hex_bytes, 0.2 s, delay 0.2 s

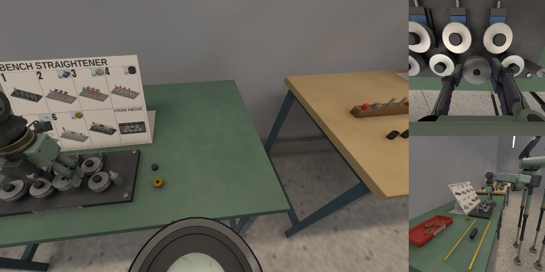R -376 413 214, 0 100 0, 99 0 13, 53. Base. Head -7 49. Camera 496, 0 75 66, 100 0 0

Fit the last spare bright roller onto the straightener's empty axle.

7FF802840800800800A61800800800800800
